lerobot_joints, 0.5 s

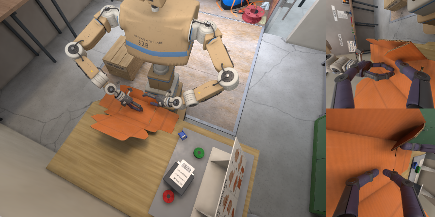R joints 82 26 -107 92 -29 7 70, 411 -14 882, 5 69 -73, 7 72 69, 7, tips 0 -12 145, 0 13 146. L joints 85 38 -115 101 -11 26 64, 354 31 944, -13 -87 -47, 2 47 -88, 70, tips 0 43 146, 0 -43 147. Torso joints 517. Base. Camera 795 301 1833, -41 -16 -90, -29 96 -4
{"right_j1.pos": 82.3, "right_j2.pos": 25.9, "right_j3.pos": -107.1, "right_j4.pos": 92.1, "right_j5.pos": -28.7, "right_j6.pos": 7.1, "right_j7.pos": 70.4, "right_grip.pos": 6, "right_thumb_x.pos": 0.0, "right_thumb_y.pos": -11.6, "right_thumb_z.pos": 144.9, "right_index_x.pos": 0.0, "right_index_y.pos": 12.5, "right_index_z.pos": 146.3, "left_j1.pos": 85.4, "left_j2.pos": 37.5, "left_j3.pos": -115.1, "left_j4.pos": 100.7, "left_j5.pos": -10.7, "left_j6.pos": 26.2, "left_j7.pos": 64.3, "left_grip.pos": 55, "left_thumb_x.pos": 0.0, "left_thumb_y.pos": 43.4, "left_thumb_z.pos": 145.8, "left_index_x.pos": 0.0, "left_index_y.pos": -42.9, "left_index_z.pos": 146.6, "t1.pos": 516.9, "forward.pos": 0.0, "left.pos": 0.0, "turn_left.pos": 0.0}

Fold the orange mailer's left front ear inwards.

{"right_j1.pos": 81.4, "right_j2.pos": 25.7, "right_j3.pos": -107.5, "right_j4.pos": 91.4, "right_j5.pos": -28.4, "right_j6.pos": 7.1, "right_j7.pos": 69.8, "right_grip.pos": 24, "right_thumb_x.pos": 0.0, "right_thumb_y.pos": -33.9, "right_thumb_z.pos": 150.9, "right_index_x.pos": 0.0, "right_index_y.pos": 13.4, "right_index_z.pos": 146.1, "left_j1.pos": 84.2, "left_j2.pos": 37.6, "left_j3.pos": -114.7, "left_j4.pos": 100.1, "left_j5.pos": -9.9, "left_j6.pos": 24.7, "left_j7.pos": 61.3, "left_grip.pos": 55, "left_thumb_x.pos": 0.0, "left_thumb_y.pos": 42.8, "left_thumb_z.pos": 146.9, "left_index_x.pos": 0.0, "left_index_y.pos": -43.3, "left_index_z.pos": 146.6, "t1.pos": 517.4, "forward.pos": 0.1, "left.pos": -0.2, "turn_left.pos": 0.0}
